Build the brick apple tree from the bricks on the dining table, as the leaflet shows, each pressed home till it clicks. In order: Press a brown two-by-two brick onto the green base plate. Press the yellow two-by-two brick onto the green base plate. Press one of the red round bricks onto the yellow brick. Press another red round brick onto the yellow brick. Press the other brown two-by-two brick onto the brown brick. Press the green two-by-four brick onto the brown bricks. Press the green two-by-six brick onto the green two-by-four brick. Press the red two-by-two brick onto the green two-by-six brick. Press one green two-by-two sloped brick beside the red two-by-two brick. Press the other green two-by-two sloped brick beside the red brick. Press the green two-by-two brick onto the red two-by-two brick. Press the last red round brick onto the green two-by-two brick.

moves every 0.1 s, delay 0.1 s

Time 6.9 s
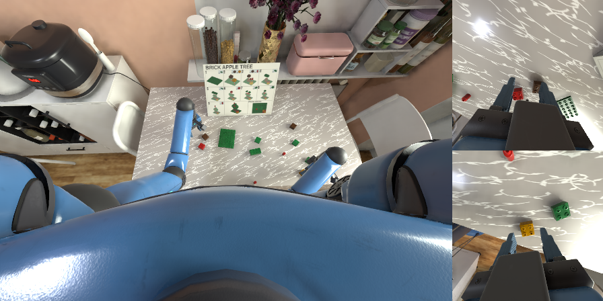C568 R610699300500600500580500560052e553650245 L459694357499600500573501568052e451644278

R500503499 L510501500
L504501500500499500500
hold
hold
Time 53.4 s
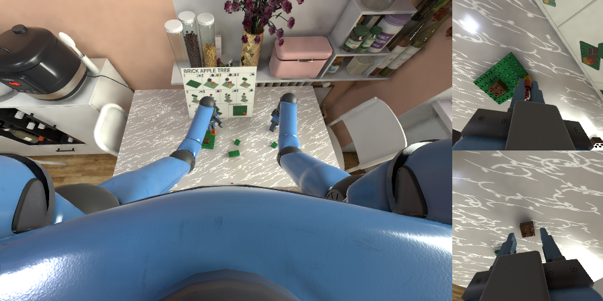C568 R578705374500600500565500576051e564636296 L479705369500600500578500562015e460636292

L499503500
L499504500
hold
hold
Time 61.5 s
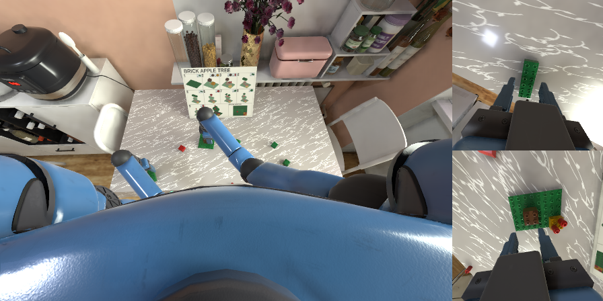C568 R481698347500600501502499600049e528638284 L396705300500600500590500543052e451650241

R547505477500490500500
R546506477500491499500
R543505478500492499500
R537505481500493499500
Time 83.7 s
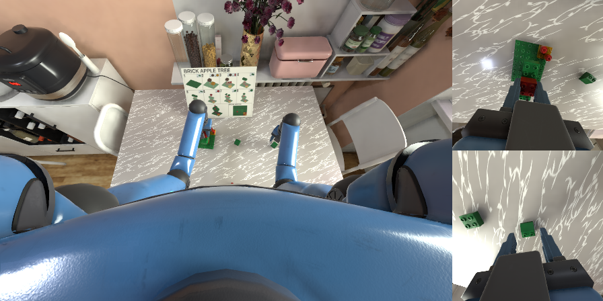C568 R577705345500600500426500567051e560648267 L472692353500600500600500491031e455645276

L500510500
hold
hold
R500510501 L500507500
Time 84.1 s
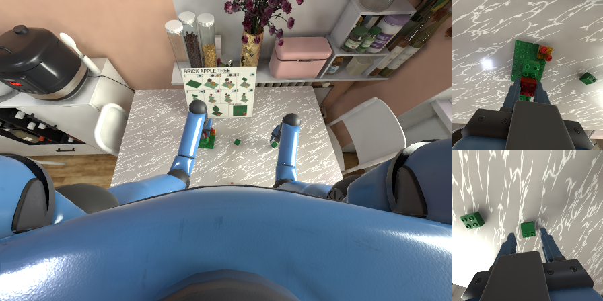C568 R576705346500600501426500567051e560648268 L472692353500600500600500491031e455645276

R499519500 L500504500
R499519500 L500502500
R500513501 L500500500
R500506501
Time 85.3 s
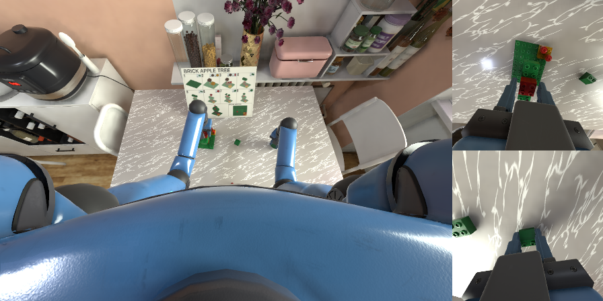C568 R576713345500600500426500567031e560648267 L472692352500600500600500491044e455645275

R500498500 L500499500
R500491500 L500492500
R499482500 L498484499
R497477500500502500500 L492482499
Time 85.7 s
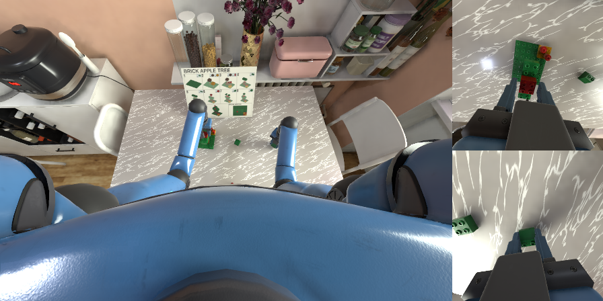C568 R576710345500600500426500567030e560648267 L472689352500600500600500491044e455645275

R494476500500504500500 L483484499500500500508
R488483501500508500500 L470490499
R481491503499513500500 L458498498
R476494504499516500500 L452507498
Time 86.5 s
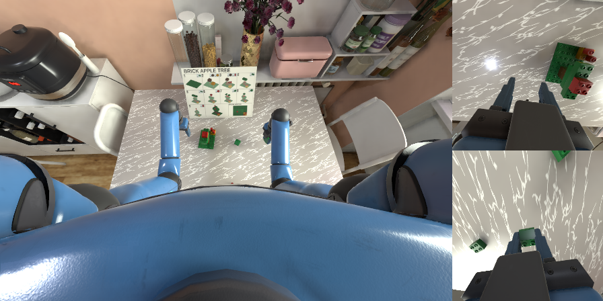C568 R561699347500600500455500589030e557648268 L440689351500600500600500491052e447646273

R473494504500518500500 L453517498
R473494504500518501500 L459515499
R474494504500518501500 L467512499
R474495504500518500500 L477508499
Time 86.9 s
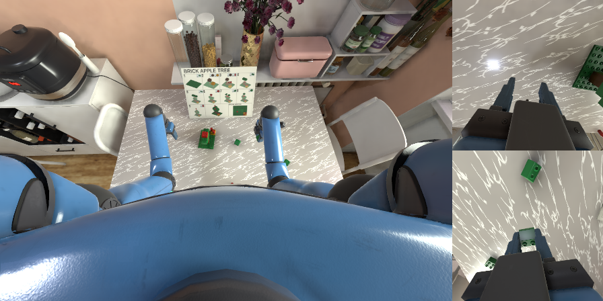C568 R549696349500600500482500598030e555648270 L420697350500600500600500491052e441645273

R474494504500519500500 L485505499
R474494504500519501500 L492502500
R473494504500518501500 L497501500
R473494504500518500500
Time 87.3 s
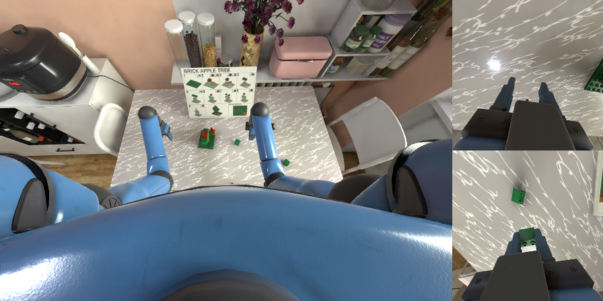C568 R537694351500600500511500599030e552647273 L414699350500600500600500491052e439645274

R474494504500519500500
R473494504500519500500
R473494504500518501500
R474494504500518501500
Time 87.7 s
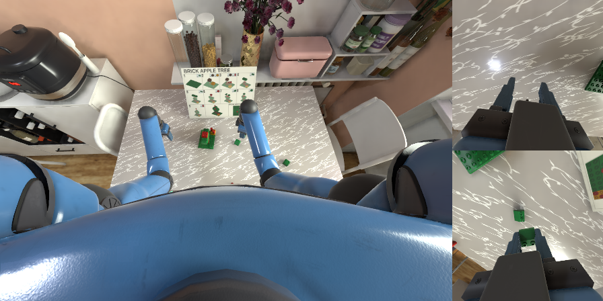C568 R525691353501600500539500592030e548645277 L414699350500600500600500491052e439645274

R474494504500519500500
R473494504500519500500
R473493504500518500500
R474494504500518501500
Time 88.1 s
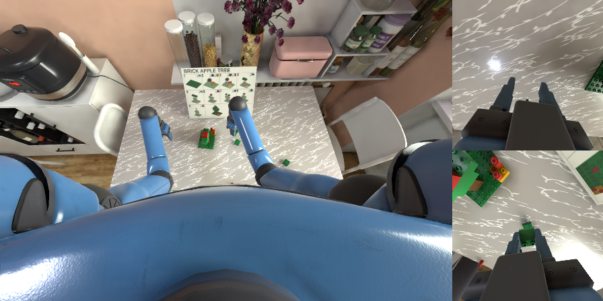C568 R513688355500600500563500577030e543643281 L414699350500600500600500491052e439645274

R474494504500518501500
R473494504500518500500
R473494504500519500500
R474494504500519500500
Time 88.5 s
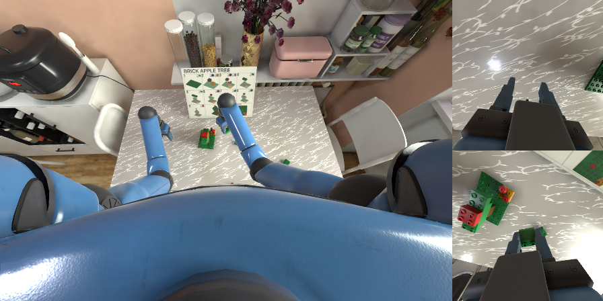C568 R501686357500600500582500557030e537640286 L414699350500600500600500491052e439645274

R474493504500518501500
R474493504500518501500
R474494504500518500500
R473495504501518500500
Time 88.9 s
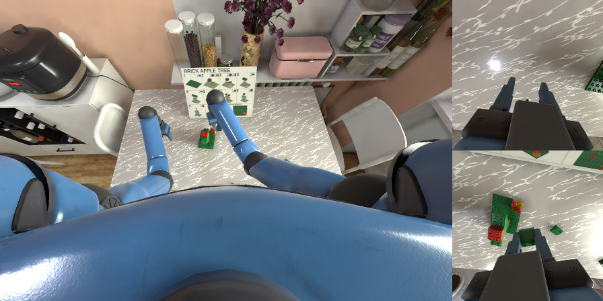C568 R489683358500600500595500531030e531636290 L414699350500600500600500491052e439645274

R473496504501518500500
R475497504500518500500
R477499504500517501500
R481503503500513501500
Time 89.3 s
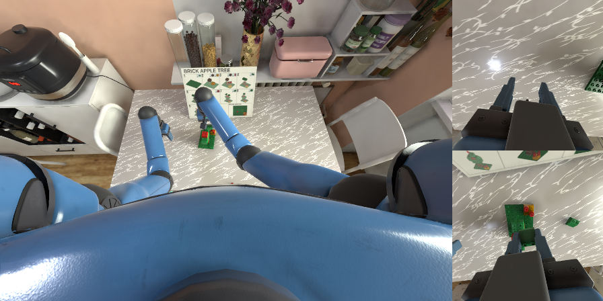C568 R478682360500600500600500503030e524631294 L414699350500600500600500491052e439645274

R486507502500509500500
R492512501500505500500
R497515500
R500513500500501501500
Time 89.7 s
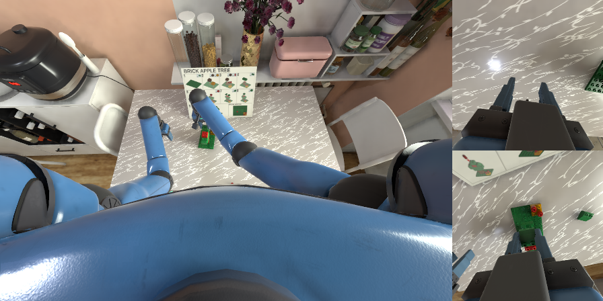C568 R473686361500600500600500491030e520627297 L414699350500600500600500491052e439645274

R500509500
R500504500
hold
R500500499
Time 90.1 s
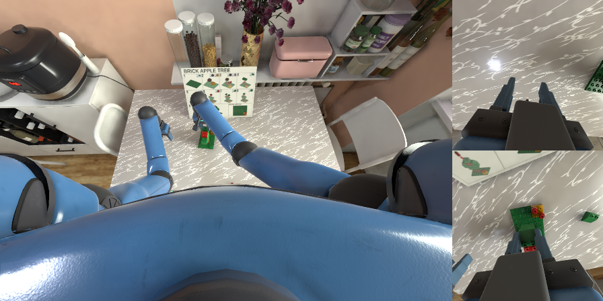C568 R472690361500600500600500491030e520627297 L414699350500600500600500491052e439645274

hold
R500500500
hold
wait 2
R501500498
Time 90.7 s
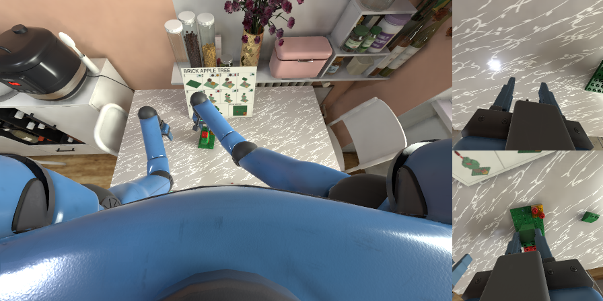C568 R472690361500600500600500491030e520627297 L414699350500600500600500491052e439645274

R501501497
hold
R500500499
R500501499
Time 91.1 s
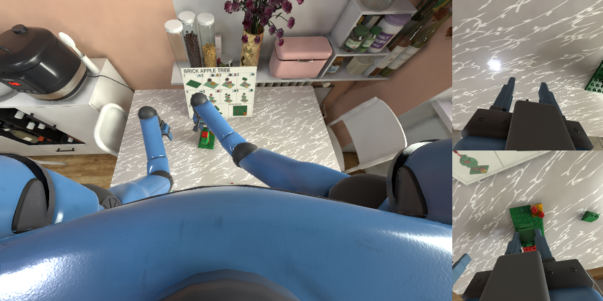C568 R473690360500600500600500491030e520628296 L414699350500600500600500491052e439645274

R500502499
R500502499
R500503499
R500505499
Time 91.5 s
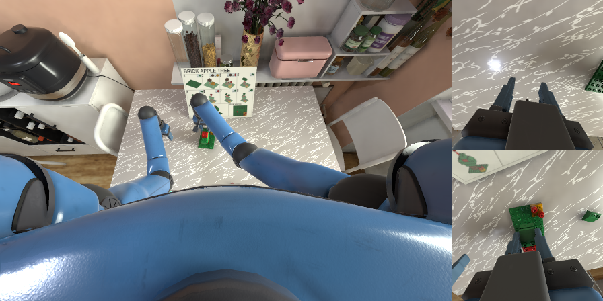C568 R473691360500600500600500491030e520628296 L414699350500600500600500491052e439645274

R500508498
R500510498
R500509498499500499500
hold
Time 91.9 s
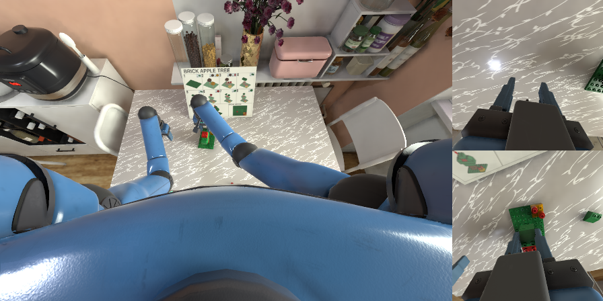C568 R472692361500600500600500491030e520628297 L414699350500600500600500491052e438645274

hold
R501504498
R501500499500500500513
hold
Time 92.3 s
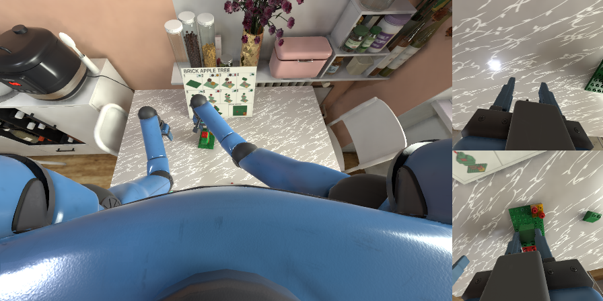C568 R473692360500600500600500491030e520628296 L414699350500600500600500491052e439645274

hold
L500499500
R500497500
R500491500
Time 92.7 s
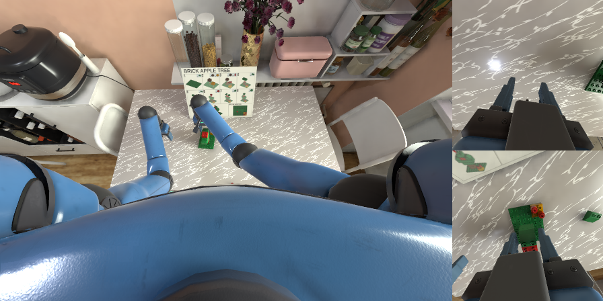C568 R473692360500600500600500491043e520628296 L414699350500600500600500491052e439645274

R501485500
R507483498500502500500
R515483496500504500508
R527490494500507500500
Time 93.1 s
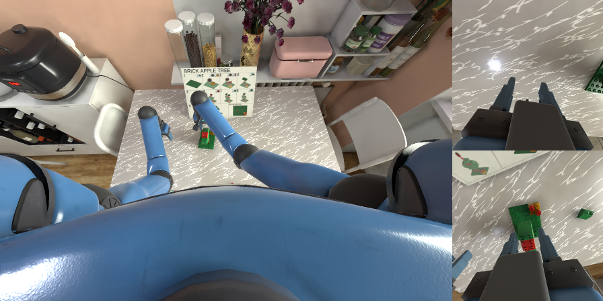C568 R475685359500600500599500489043e521629295 L414699350500600500600500491052e439645274

R538498492500510500500
R544507490500511500500
R545515490500511500500
R544521490499511500500
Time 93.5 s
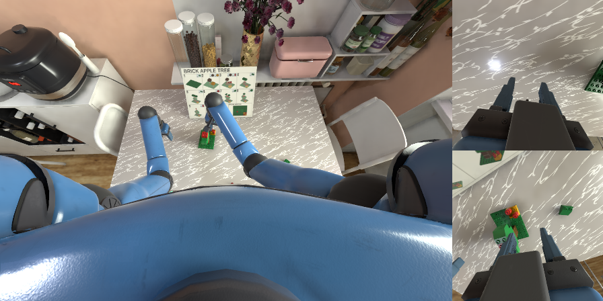C568 R491686356500600501597500474051e531637289 L414699350500600500600500491052e438645274

R542523490500511500500
R540522491500510499500
R537521492500509499500
R529518494500508500500
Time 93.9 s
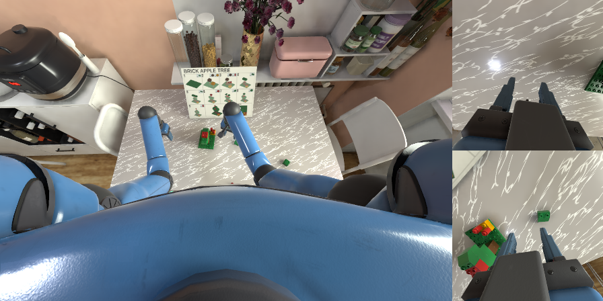C568 R510696352500600500591500459051e541643280 L414699350500600500600500491052e439645274

R522515495500506500500
R515513496500504500500
R508512498
R504509499500501499500
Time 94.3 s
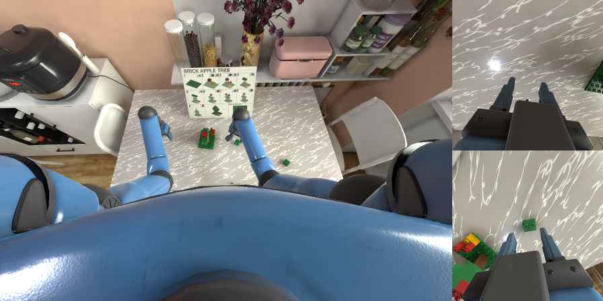C568 R519702350499600500587501451051e546646275 L414699350500600500600500491052e438645274

R502505500
R500502500
R500501500
hold
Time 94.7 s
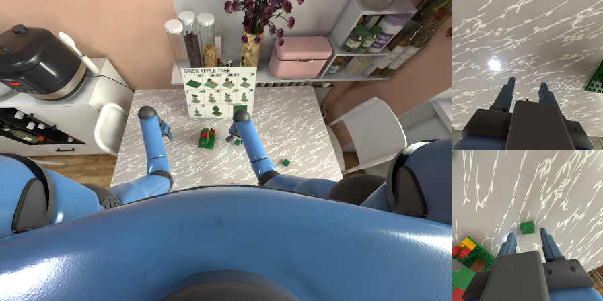C568 R520705350500600500587500451051e546646274 L414699350500600500600500491052e439645274

hold
hold
R500509500
R501519500500499500500
R501518500
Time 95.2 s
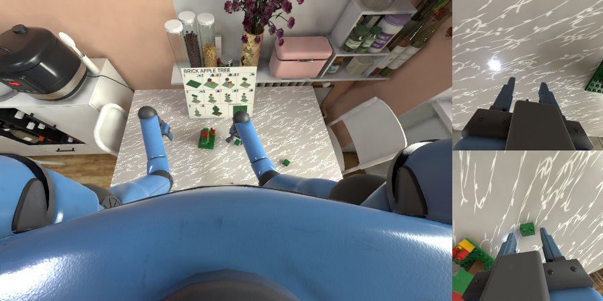C568 R520708350500600500587500451051e546646274 L414699350500600500600500491052e439645274

R500513500
R500507500
hold
hold
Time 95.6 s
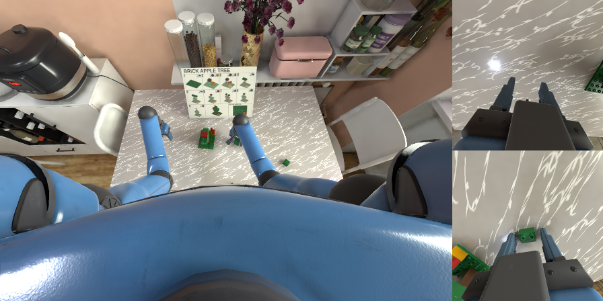C568 R520713350500600500588500452051e546646275 L414699350500600500600500491052e439645274

R500500499500500500460
R500500499500500500460
R500499500500500500460
R500499500
R500500500500500500461
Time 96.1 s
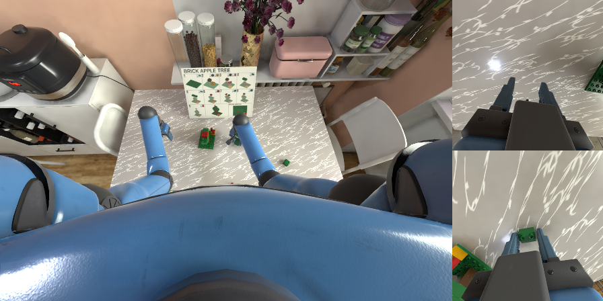C568 R520712350500600500588500452032e546646275 L414699350500600500600500491052e439645274

hold
R500499500
R500491500
R499482500
R495475499500499500500
